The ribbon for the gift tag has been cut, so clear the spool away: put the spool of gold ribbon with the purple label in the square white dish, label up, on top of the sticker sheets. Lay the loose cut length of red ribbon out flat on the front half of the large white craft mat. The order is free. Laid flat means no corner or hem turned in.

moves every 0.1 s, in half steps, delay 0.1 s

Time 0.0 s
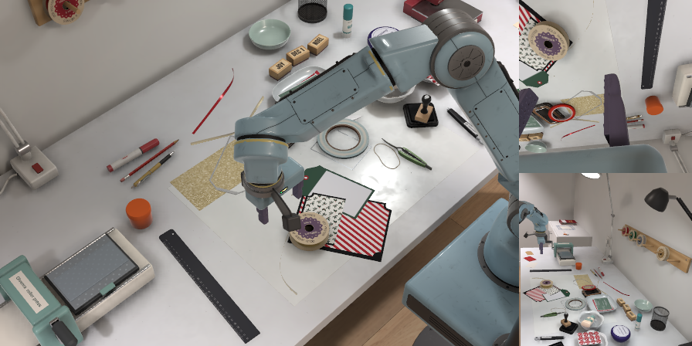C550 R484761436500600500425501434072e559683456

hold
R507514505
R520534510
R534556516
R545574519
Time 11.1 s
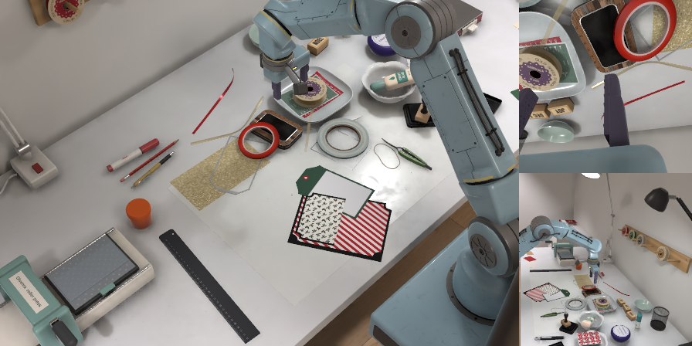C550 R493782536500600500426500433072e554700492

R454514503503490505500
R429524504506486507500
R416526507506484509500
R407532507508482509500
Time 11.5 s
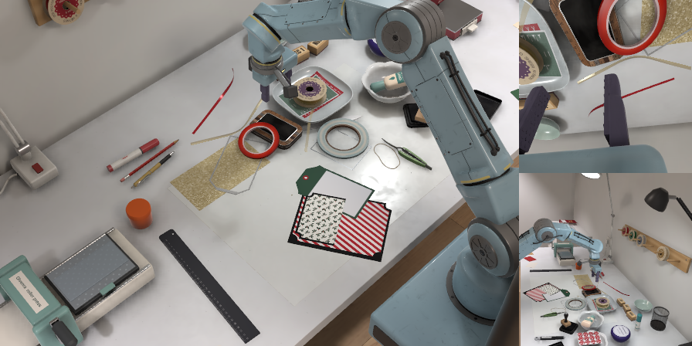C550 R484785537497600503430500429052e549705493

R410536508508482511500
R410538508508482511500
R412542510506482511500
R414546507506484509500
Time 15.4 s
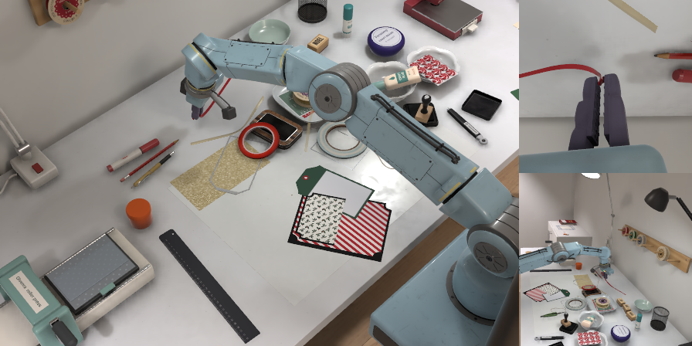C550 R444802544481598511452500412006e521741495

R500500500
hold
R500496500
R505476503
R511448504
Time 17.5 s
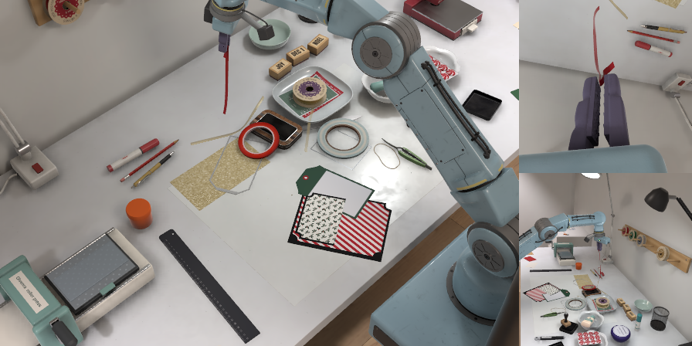C550 R465745533486599506470501405006e540703485

R554504413498468488500
R552506414498466488500
R549508421500466488500
R543512430498470488500
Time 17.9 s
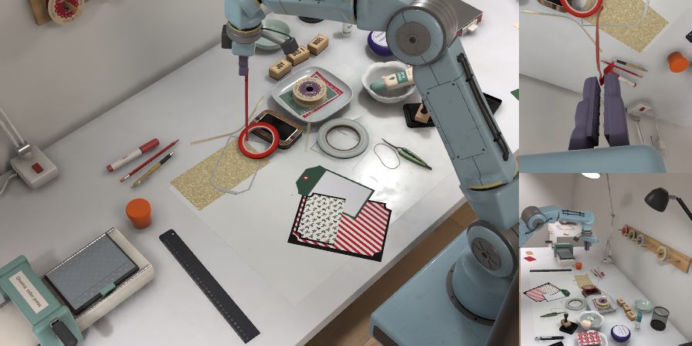C550 R476746515493600502494502400006e552690476

R535516444498476490500
R528522456499484494500
R519532472
R511542483500498498500
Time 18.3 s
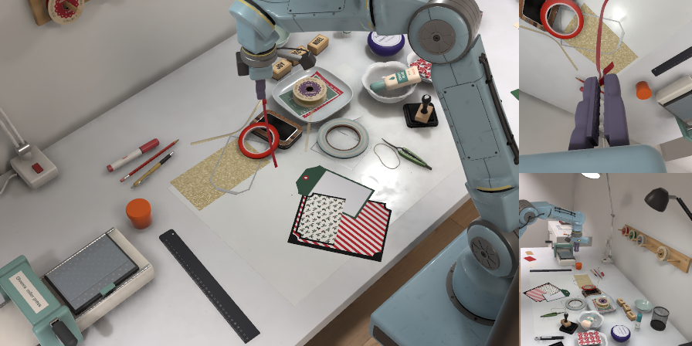C550 R484749502500600500512501401006e558683470

R503546493
R500538498
R500522500
hold
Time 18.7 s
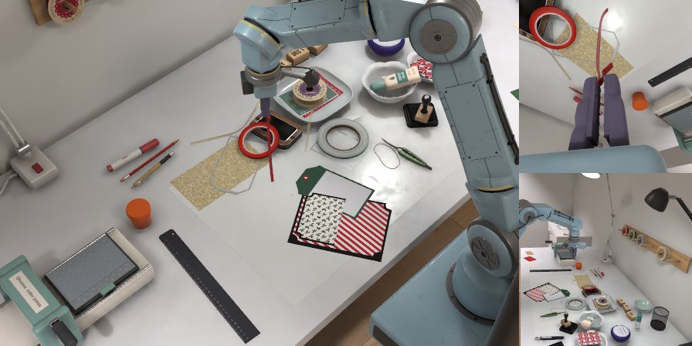C550 R485758499500600500513500401006e558684471

hold
hold
hold
hold
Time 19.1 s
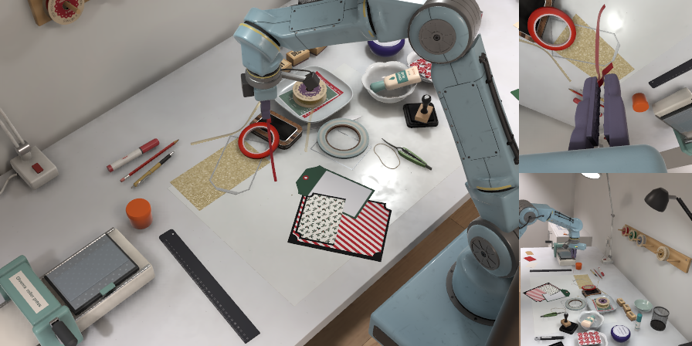C550 R485759499500600500513500401006e558684471

hold
hold
R500502500
hold
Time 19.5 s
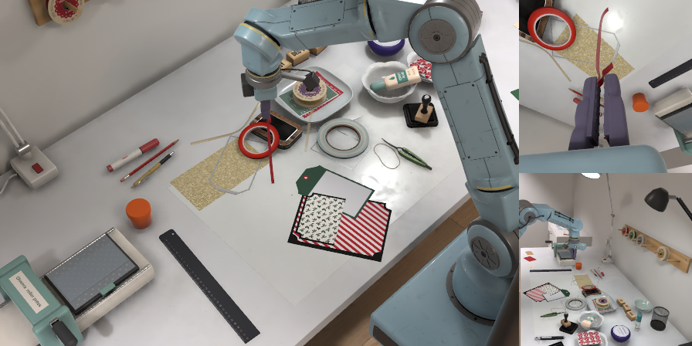C550 R485759499500600500513500401006e558684471

hold
hold
hold
hold
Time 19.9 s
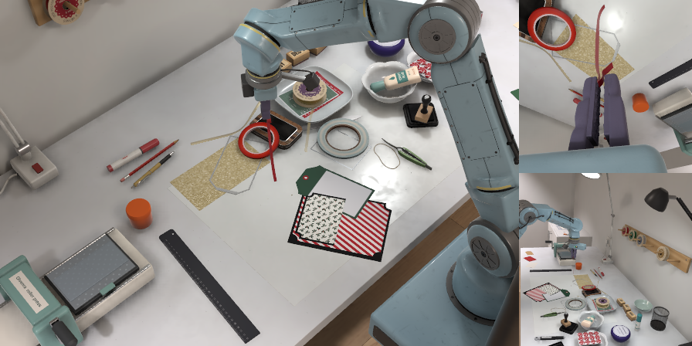C550 R485759499500600500513500401006e558684471

hold
hold
hold
hold
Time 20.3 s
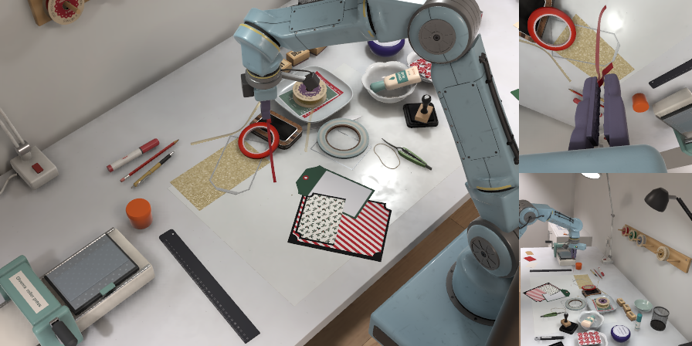C550 R485759499500600500513500401006e558684471

hold
hold
hold
hold
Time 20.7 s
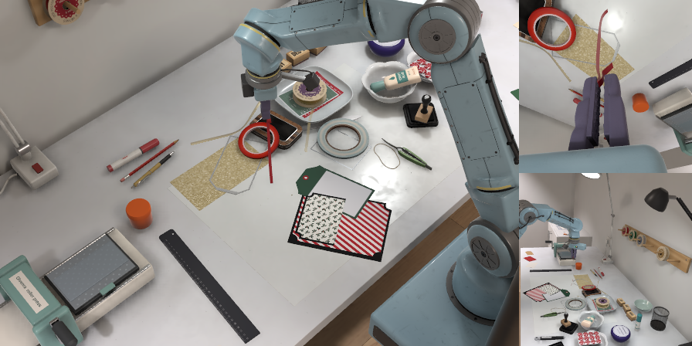C550 R485759499500600500513500401006e558684471

hold
hold
hold
hold
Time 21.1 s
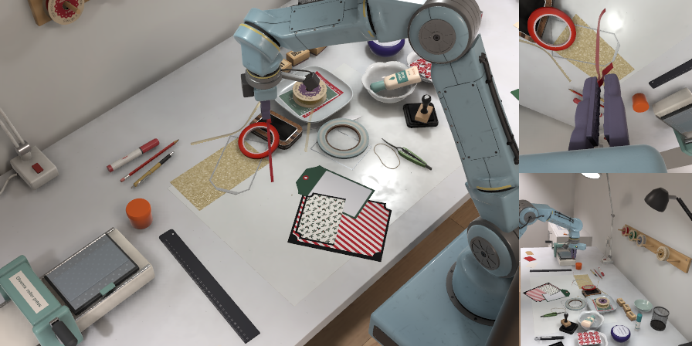C550 R485759499500600500513500401006e558684471

hold
hold
hold
hold
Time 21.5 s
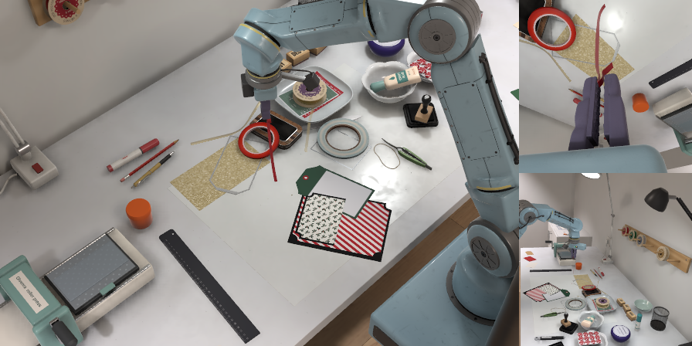C550 R485759499500600500513500401006e558684471

hold
hold
hold
hold
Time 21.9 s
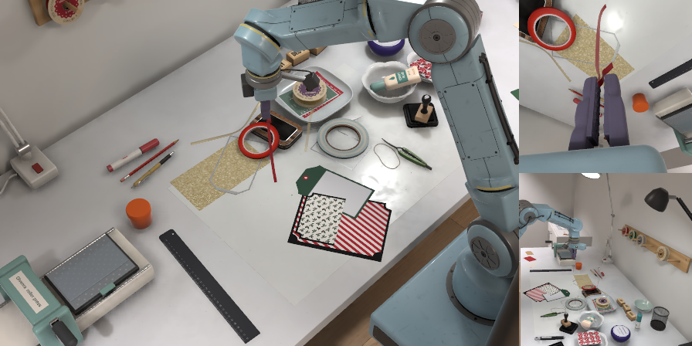C550 R485759499500600500513500401006e558684471

hold
hold
hold
R503506477
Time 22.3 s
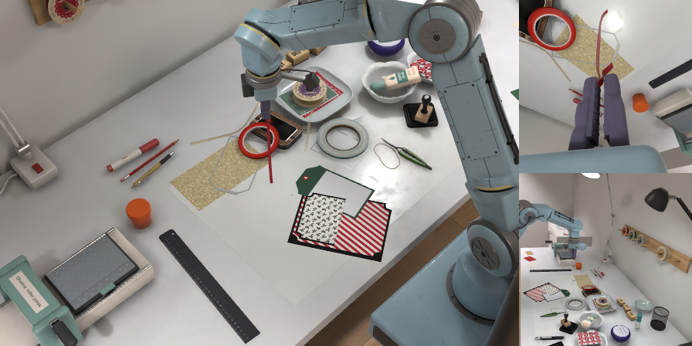C550 R485759499500600500513500401006e558684471

R508514449e511488483
R511522424
R513530414
R511536406
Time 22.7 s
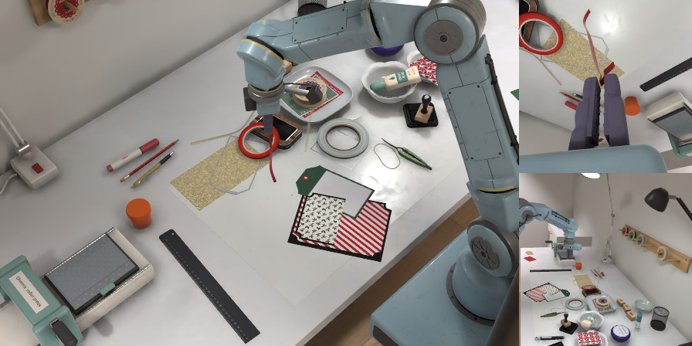C550 R487762490500600500513500401006e560682467

R512542410
R512552418
R511558424
R509562433
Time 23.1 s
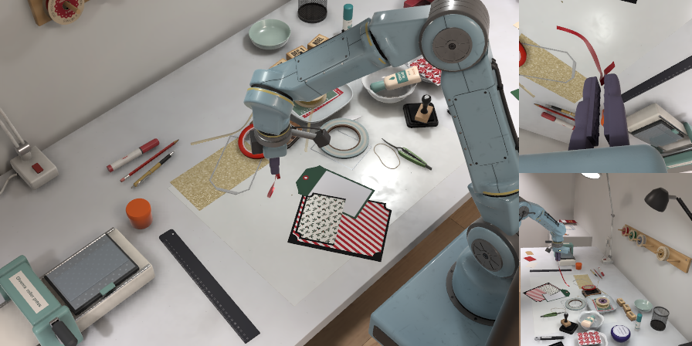C550 R489772470500600501513500401006e559679461

R509566435
R508568441
R509572445
R508574447
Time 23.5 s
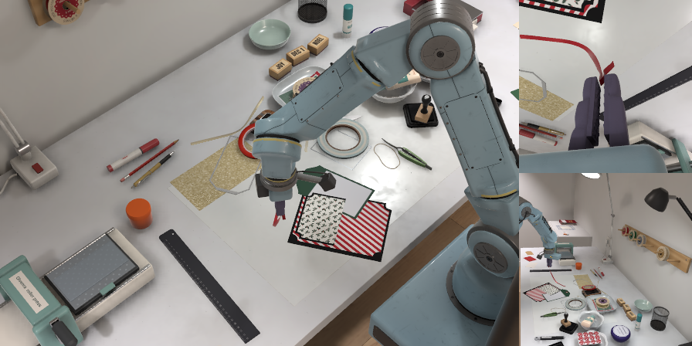C550 R491786456500600500513500401006e553681459

R507574445
R507560443
R508546441
R510530439
